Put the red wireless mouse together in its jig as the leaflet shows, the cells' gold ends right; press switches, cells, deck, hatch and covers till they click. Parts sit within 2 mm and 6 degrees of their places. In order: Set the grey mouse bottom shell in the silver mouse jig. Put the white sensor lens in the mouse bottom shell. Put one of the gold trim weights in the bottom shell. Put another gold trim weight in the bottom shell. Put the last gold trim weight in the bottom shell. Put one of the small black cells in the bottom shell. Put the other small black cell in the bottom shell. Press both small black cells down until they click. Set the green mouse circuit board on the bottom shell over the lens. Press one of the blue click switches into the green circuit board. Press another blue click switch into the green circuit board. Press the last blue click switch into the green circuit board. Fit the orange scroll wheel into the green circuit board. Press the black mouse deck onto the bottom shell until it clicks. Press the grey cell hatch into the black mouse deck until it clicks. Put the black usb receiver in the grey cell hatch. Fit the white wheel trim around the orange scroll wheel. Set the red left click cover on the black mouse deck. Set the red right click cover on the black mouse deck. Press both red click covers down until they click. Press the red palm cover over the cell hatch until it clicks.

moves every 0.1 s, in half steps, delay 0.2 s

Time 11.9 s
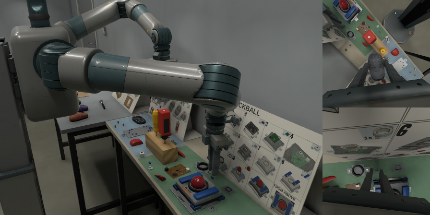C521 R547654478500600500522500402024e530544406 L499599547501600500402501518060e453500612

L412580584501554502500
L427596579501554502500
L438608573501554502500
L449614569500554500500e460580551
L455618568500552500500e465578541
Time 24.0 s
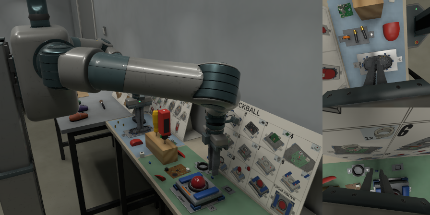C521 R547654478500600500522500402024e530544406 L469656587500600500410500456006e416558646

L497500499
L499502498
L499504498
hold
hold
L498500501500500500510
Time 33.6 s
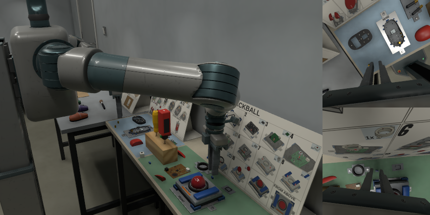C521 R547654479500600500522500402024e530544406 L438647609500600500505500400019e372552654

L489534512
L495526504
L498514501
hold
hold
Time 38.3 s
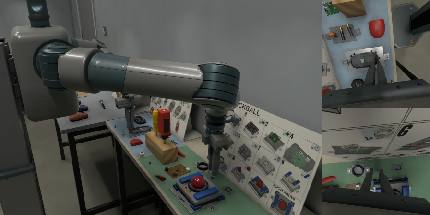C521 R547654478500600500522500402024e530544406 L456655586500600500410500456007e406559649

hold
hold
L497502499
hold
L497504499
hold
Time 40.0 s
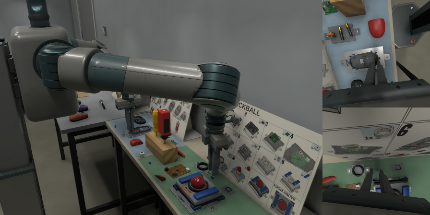C521 R547654478500600500522500402024e530544406 L456656585500600500410500456007e406560649

L497496499
L497488499e506488500
L496476501
L484464509
L466458519500500500505
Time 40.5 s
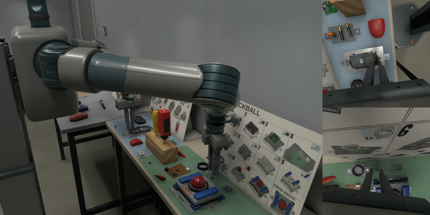C521 R547654479500600500522500402024e530544406 L456655586500600500410500456014e407559649

L439466537
L416478553
L406494560
L409504557
L430516544
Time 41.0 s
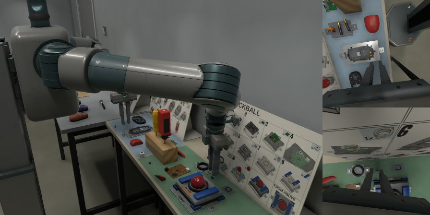C521 R547654478500600500522500402024e530544406 L447649591500600500410500456019e395554652

L452526528
L473530515
L487526506500500500500e496504499
hold
hold
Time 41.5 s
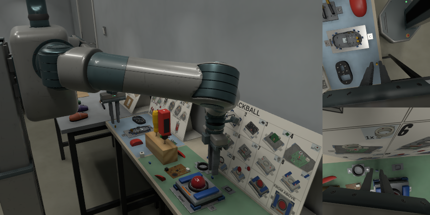C521 R547654479500600500522500402024e530544406 L433653600500600500410500456019e376554654

hold
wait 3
L501498497
hold
hold
hold
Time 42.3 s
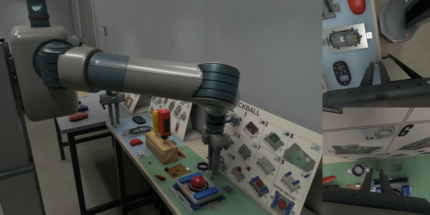C521 R547654479500600500522500402024e530544406 L433654600500600500410500456019e377554654

L497502499
L498508501
L498512501
L497514499
L497514499
L497512499
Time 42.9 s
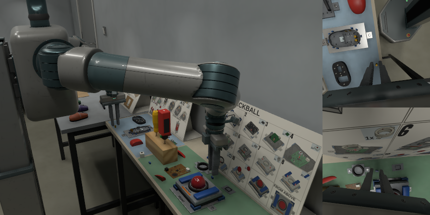C521 R547654479500600500522500402024e530544406 L433656600500600500410500456019e377554654

hold
L499502498500500500487
L499500498
L499500498
hold
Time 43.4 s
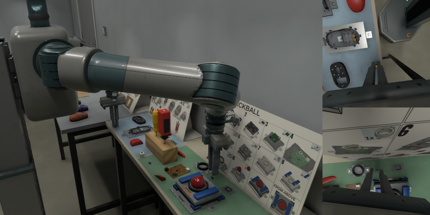C521 R547654479500600500522500402024e530544406 L433658600500600500410500456008e378555654

hold
hold
L499496498
L497488499
L499476498
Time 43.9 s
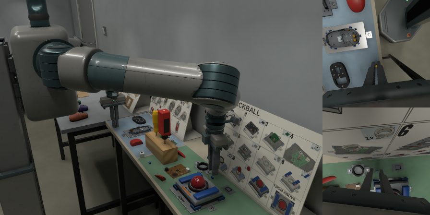C521 R547654479500600500522500402024e530544406 L433658600500600500410500456008e378555654

L503458495
L513444487
L536444467
L560454445e597494493
L581466427e634504483
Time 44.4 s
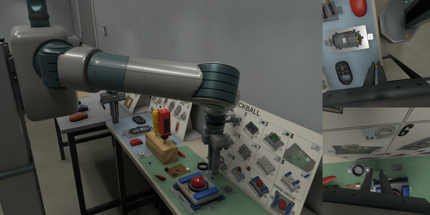C521 R547654479500600500522500402024e530544406 L434651599500600500410500456008e377553654

L591474419e649508472
R499498498 L589482420e641510466
L579490426
L561506442
L543524457
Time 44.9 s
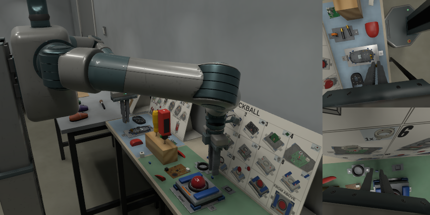C521 R547654479500600500522500402024e530544406 L452645584500600500410500456008e402554651

L524540477
L510546491
L501540497
L500526500
L497514499
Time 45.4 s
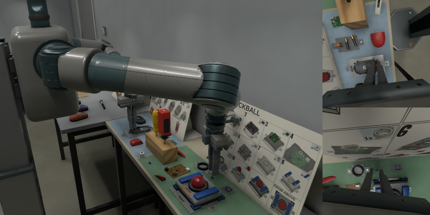C521 R547654478500600500522500402024e530544406 L460652577500600500410499456008e416560645

hold
hold
L498498501
hold
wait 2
L498500501
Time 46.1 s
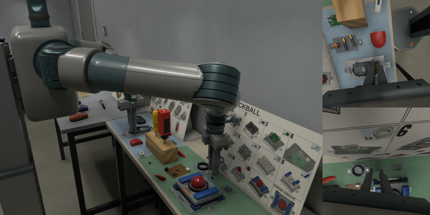C521 R547654478500600500522500402024e530544406 L460654577500600500410500456008e415561645

L498502501
L498504501
hold
L500502500
L500502500
hold
L497502499
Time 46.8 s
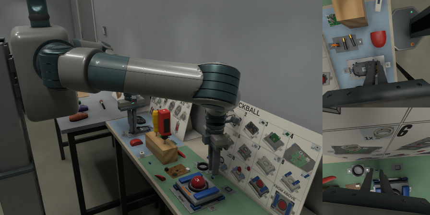C521 R547654478500600500522500402024e530544406 L460655577500600500410500456008e415562645

hold
hold
L497500499
L497502499
L497504499
hold
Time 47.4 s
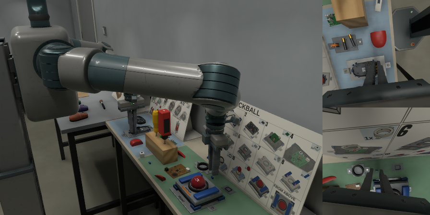C521 R547654478500600500522500402024e530544406 L460655577500600500410500456008e415562645

hold
hold
L498498501502500499506
hold
hold
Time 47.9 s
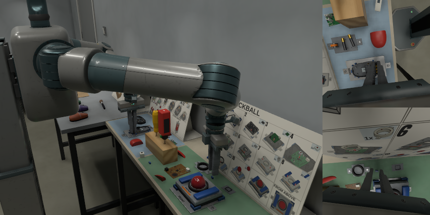C521 R547654478500600500522500402024e530544406 L460656577500600500410500456008e415562645

L497496499
L497488499
L499476498498504501500
L507462496497518503500e513468502
L516456491494534506535e525458498
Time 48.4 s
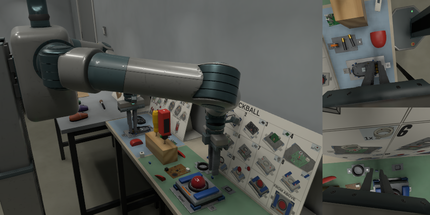C521 R547654478500600500522500402024e530544406 L460655577500600500410500456014e416562645

L531460479489554510500
L546472472485568513500
L556484465481578513500
L560490465478582511500
L561492463476584510500
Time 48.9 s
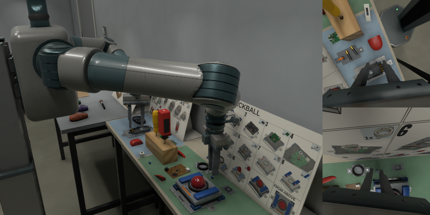C521 R547654478500600500522500402024e530544406 L467648573492599493401491494049e424555642

L561494463473584507500
L560496464472580505500
L555500467472574503500
L549504471473566502500
L542510475477558501500
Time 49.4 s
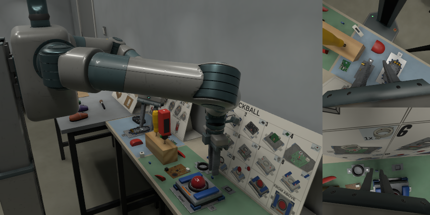C521 R547654478500600500522500402024e530544406 L479647566480597484413490549049e435555636

L528520482481544500500
L515528489485532499500e522522476
L504528494491518499500e512518485
L499522498495510497500
L498512501
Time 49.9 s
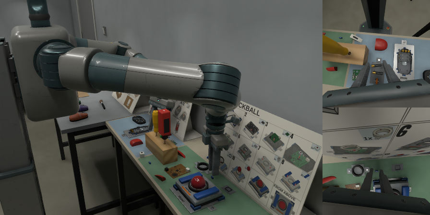C521 R547654478500600500522500402024e530544406 L487651562472593478436499577049e443560629

L498506501
hold
hold
hold
hold
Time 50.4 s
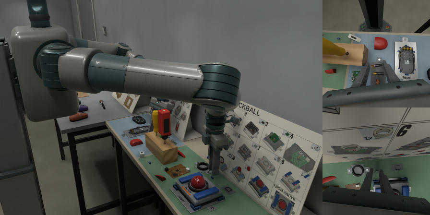C521 R547654478500600500522500402024e530544406 L487653562472593478439500579049e444561628

hold
hold
L496498501
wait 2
L496502501
L496508501
L496512501
L498514501
L498514501
L498512501
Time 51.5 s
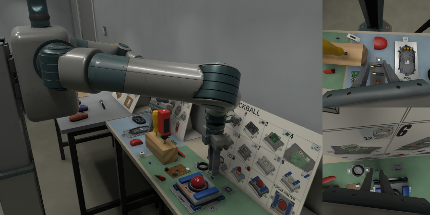C521 R547654478500600500522500402024e530544406 L487655562472593478439500579049e443563628

hold
L498502501500500500489
L498500501
L498502501
hold
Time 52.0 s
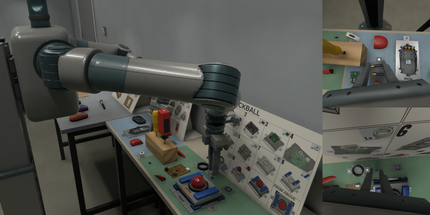C521 R547654478500600500522500402024e530544406 L487657562472593478438500579044e443564627

L498500501500500500493
L498500501500500500504
L498496501
L496486501
L496474501502500499500
L488456508503502495500
L477446520505506490500
L453450543510512480500
